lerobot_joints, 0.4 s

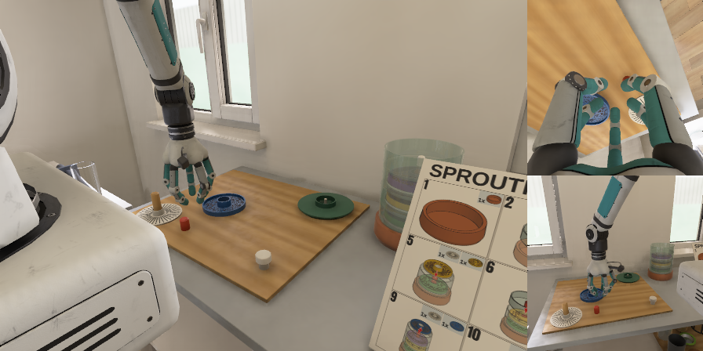R joints -41 46 97 -1 37 -49, 482 362 108, 0 -1 -100, 0 100 -1, 42, tips 0 -31 146, 27 -9 146, 17 22 146, -17 23 146, -26 -9 146. Torso joints 734. Base. Camera 81 -272 434, 67 64 -36, 67 -74 -6
{"j1.pos": -40.8, "j2.pos": 45.5, "j3.pos": 97.4, "j4.pos": -0.7, "j5.pos": 37.1, "j6.pos": -48.7, "grip.pos": 27, "thumb_x.pos": 0.0, "thumb_y.pos": -31.2, "thumb_z.pos": 146.3, "index_x.pos": 26.7, "index_y.pos": -8.7, "index_z.pos": 146.0, "middle_x.pos": 16.6, "middle_y.pos": 22.4, "middle_z.pos": 146.0, "ring_x.pos": -16.7, "ring_y.pos": 22.6, "ring_z.pos": 145.9, "little_x.pos": -26.3, "little_y.pos": -8.7, "little_z.pos": 146.3, "t1.pos": 733.8, "forward.pos": 0.0, "left.pos": 0.0, "turn_left.pos": 0.0}

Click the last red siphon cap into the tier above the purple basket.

{"j1.pos": -43.8, "j2.pos": 49.6, "j3.pos": 95.5, "j4.pos": -0.2, "j5.pos": 34.7, "j6.pos": -46.0, "grip.pos": 27, "thumb_x.pos": 0.0, "thumb_y.pos": -29.3, "thumb_z.pos": 147.1, "index_x.pos": 28.5, "index_y.pos": -8.7, "index_z.pos": 146.8, "middle_x.pos": 17.3, "middle_y.pos": 24.1, "middle_z.pos": 146.9, "ring_x.pos": -17.5, "ring_y.pos": 24.3, "ring_z.pos": 146.7, "little_x.pos": -28.0, "little_y.pos": -9.6, "little_z.pos": 147.1, "t1.pos": 733.8, "forward.pos": 0.0, "left.pos": 0.0, "turn_left.pos": 0.0}
